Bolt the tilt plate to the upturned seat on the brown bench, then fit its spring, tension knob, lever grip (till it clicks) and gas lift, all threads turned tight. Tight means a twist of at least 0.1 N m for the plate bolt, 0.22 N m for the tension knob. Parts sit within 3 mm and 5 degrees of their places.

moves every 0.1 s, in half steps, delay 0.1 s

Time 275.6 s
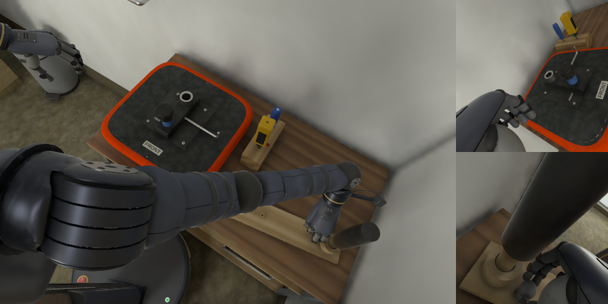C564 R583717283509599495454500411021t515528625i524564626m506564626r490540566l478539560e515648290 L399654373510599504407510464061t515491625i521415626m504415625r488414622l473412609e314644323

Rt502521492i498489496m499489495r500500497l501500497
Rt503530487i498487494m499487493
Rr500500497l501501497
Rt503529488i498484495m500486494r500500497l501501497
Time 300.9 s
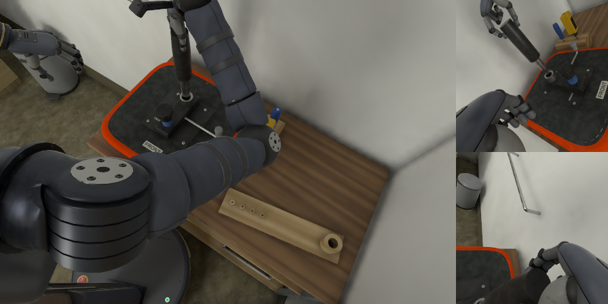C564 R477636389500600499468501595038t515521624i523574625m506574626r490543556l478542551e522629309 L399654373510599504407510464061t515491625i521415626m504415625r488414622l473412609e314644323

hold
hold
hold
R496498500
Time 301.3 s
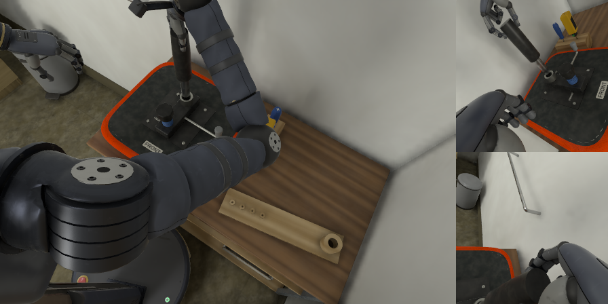C564 R477636389500600499468501595038t515521624i523574625m506574626r490543556l478542551e522629309 L399654373510599504407510464061t515491625i521415626m504415625r488414622l473412609e314644323

R496502500
R496504500
R496502500
R496498498
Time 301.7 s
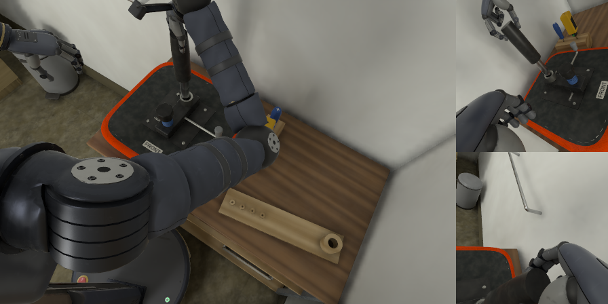C564 R476638389500600499468501595038t515521624i523574625m506574626r490543556l478542551e521630309 L399654373509599504407510464061t515491625i521415626m504415625r488414622l473412609e314644323

R498496498
R500498498
R500500498
R500502498
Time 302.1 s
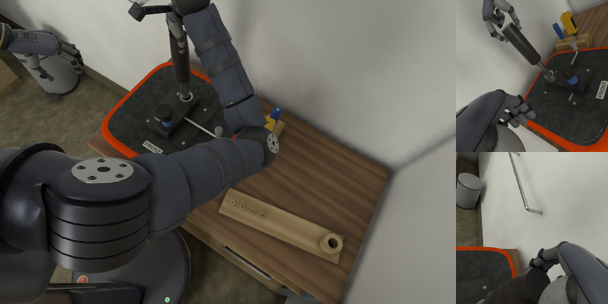C564 R476639389500600499468501595038t515521624i523574625m506574626r490543556l478542551e521630309 L399654373510599504407510464061t515491625i521415626m504415625r488414622l473412609e314644323

R500502498
R502504494502500502500
R502502492
R502498492t504534488i498481495m500482494
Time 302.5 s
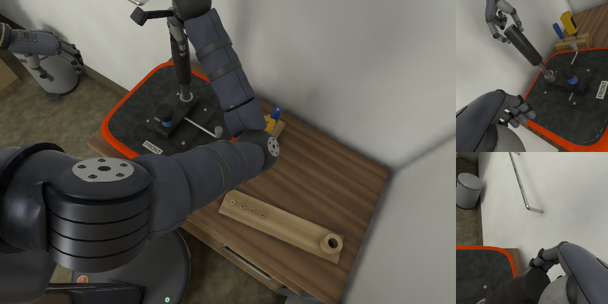C564 R476641389499600500468500595038t515521624i523574625m506574626r490543556l478542551e522631307 L399654373510599504407510464061t515491625i521415626m504415625r488414622l473412609e314644323

R500492496502500500500
hold
hold
hold
R500496498
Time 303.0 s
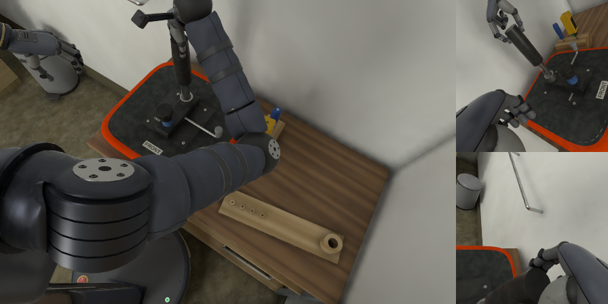C564 R476641388499600501468499595038t515521624i523574625m506573626r490543556l478542551e522632306 L399654373510599504407510464061t515491625i521415626m504415625r488414622l473412609e314644323

R500504498
R498514498
R498516498
R498514498
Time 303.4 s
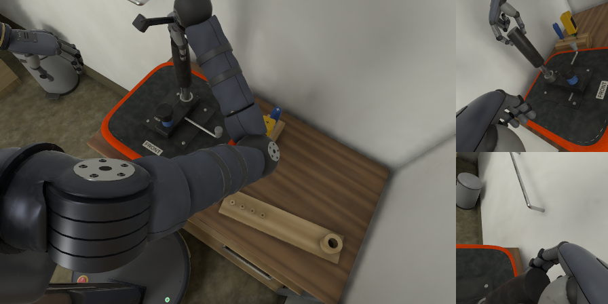C564 R476644388499600501468499595038t516521624i523574625m506573626r490543556l478542551e522633305 L399654373510599504407510464061t515491625i521415626m504415625r488414622l473412609e314644323

R500510498
R500506498
R500500498
hold
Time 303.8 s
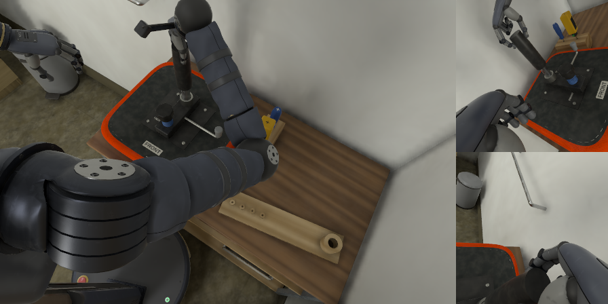C564 R476647388499600501468499595038t516521624i523574625m506573626r490543556l478542551e522634304 L399654373510599504407510464061t515491625i521415626m504415625r488414622l473412609e314644323

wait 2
R500504498t501518496i499491498m500491497
Rt499500500i500499500m500499500
Rt500499500i500502500m500501500
Rt500498500i500503500m500503500
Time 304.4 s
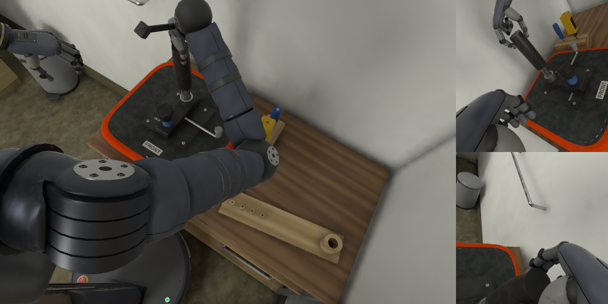C564 R476647388499600501468499595040t515519624i524574625m506574626r490543556l478542551e522634303 L399654373510599504407510464061t515491625i521415626m504415625r488414622l473412609e314644323

R500502500t501497500i500504500m500504500
Rt500491500i500508500m500508500r500499502l500499501
Rt500485500i500515500m500515500r500496503l500498505
Ri500512500m500512500r500498506l500499504
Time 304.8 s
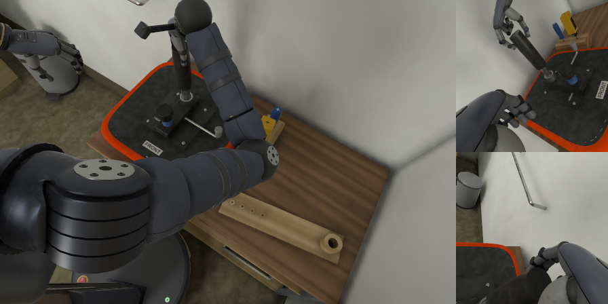C564 R476647388499600501468499595048t516515624i524579625m506579626r490543556l478541551e522634303 L399654373510599504407510464061t515491625i521415626m504415625r488414622l473412609e314644323

Ri500506500r500499504l500499503
Rt500498500r500500503l501499504
Rr500500502l501499504
R500500500r500500502l501500504
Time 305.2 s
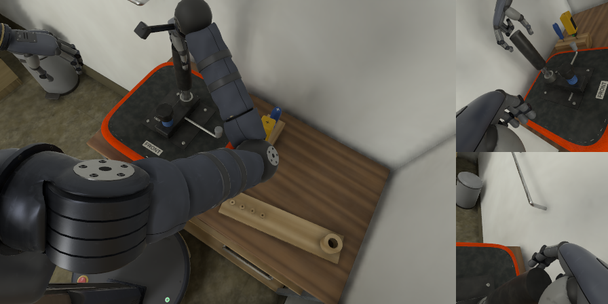C564 R476647388499600501468499595072t515503624i524590625m506590626r490540561l478539556e522634303 L399654373510599504407510464061t515491625i521415626m504415625r488414622l473412609e314644323

R500484500r500500502l500500502
R500458500r500500502
R502434494t500496500i500504500m500504500r500500502
R503422484r500500502
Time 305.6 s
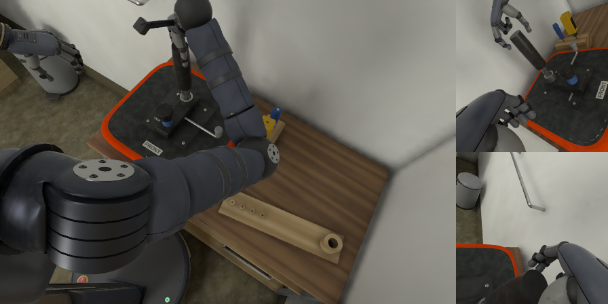C564 R476643388499600501468499595072t515503624i524590625m506590626r490540564l478539559e522633305 L399654373510599504407510464061t515491625i521415626m504415625r488414622l473412609e314644323

R510424461
R518436431
R527458408
R530480398
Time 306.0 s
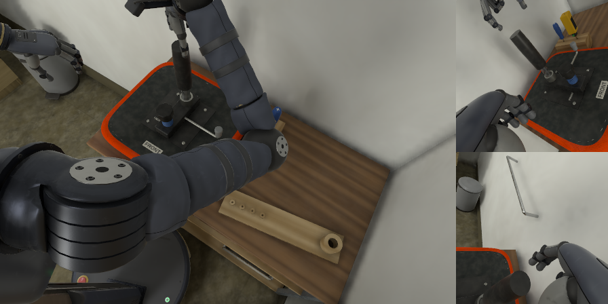C564 R478627380499600501468498595079t515499624i524594625m506594626r490540566l478539559e527627305 L399654373510599504407510464061t515491625i521415626m504415625r488414622l473412609e314644323

R528506398
R525530402e538510394
R522542419
R517540439
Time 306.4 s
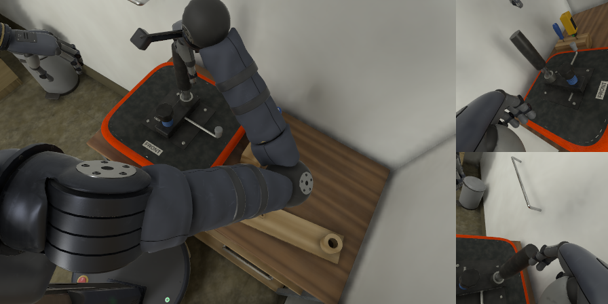C564 R485629356499600502468498595079t515499624i524594625m506594626r490540566l478539559e537627280 L399654373510599504407510464061t515491625i521415626m504415625r488414622l473412609e314644323

R510528461
hold
hold
R500500502
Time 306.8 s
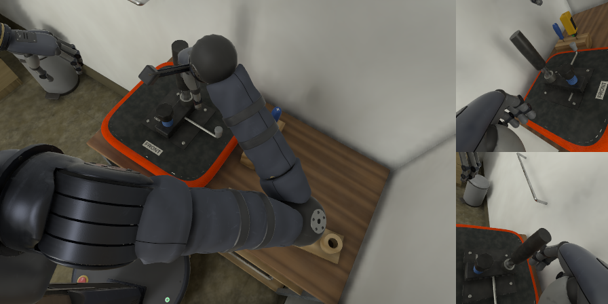C564 R487634348499600501468498595079t515499624i524594625m506594626r490540566l478539559e539627272 L399654372510599504407510464061t515491625i521415626m504415625r488414622l473412609e314644323

hold
hold
hold
hold
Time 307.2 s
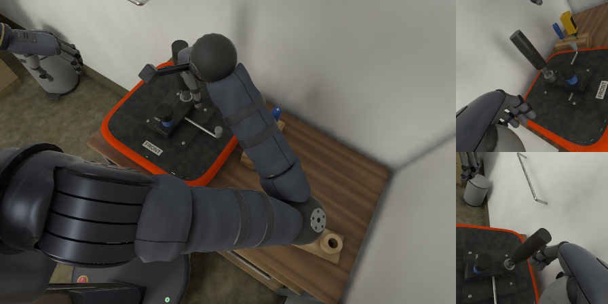C564 R487634349499600501468499595079t515499624i524594625m506594626r490540566l478539559e539627273 L399654373510599504407510464061t515491625i521415626m504415625r488414622l473412609e314644323

R500502502
R502502502
hold
hold
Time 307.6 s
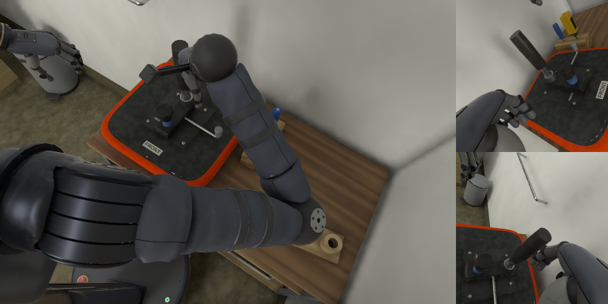C564 R487634349499600501468499595079t515499624i524594625m506594626r490540566l478539559e539627272 L399654373510599504407510464061t515491625i521415626m504415625r488414622l473412609e314644323

hold
hold
hold
hold
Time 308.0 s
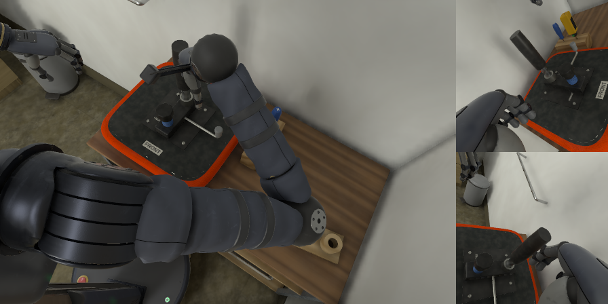C564 R487634349499600501468499595079t515499624i524594625m506594626r490540566l478539559e539627272 L399654373510599504407510464061t515491625i521415626m504415625r488414622l473412609e314644323

hold
hold
hold
hold
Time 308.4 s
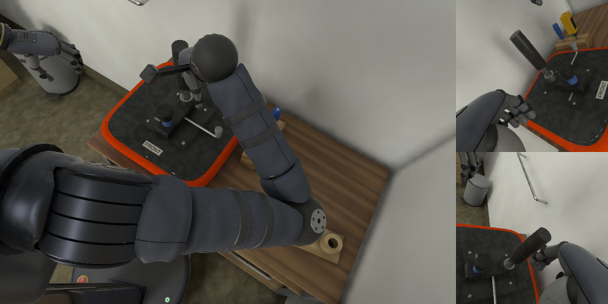C564 R487634349499600501468499595079t515499624i524594625m506594626r490540566l478539559e539627272 L399654373510599504407510464061t515491625i521415626m504415625r488414622l473412609e314644323

done
